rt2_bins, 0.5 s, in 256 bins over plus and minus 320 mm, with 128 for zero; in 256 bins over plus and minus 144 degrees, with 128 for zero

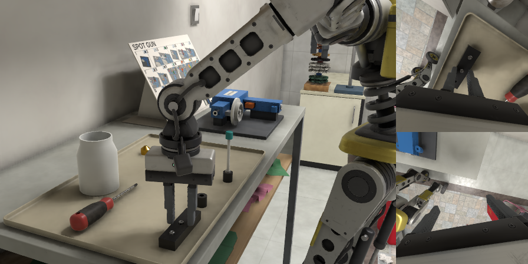R 330 -309 221, 0 0 -100, 71 -71 0, 110. L 107 618 34, 0 0 -100, 83 56 0, 25. Base. Camera -328 1050 391, 64 -70 -31, -74 -68 1

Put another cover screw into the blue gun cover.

0 128 128 128 128 128 128 0 128 128 129 128 128 128 239 128 128 128
